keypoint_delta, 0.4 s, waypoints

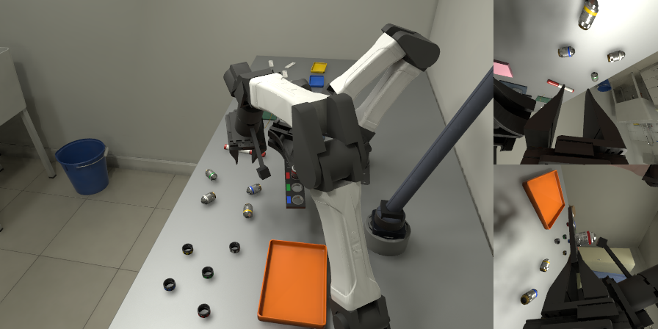R 93 550 747, -46 22 -86, 0 -97 -24, 7. L -24 560 790, -14 86 48, -98 -7 -16, 38. Camera 687, -2 59 81, 100 3 0

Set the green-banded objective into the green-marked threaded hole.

R500500500500493498500507502 L465556536477491495469487522
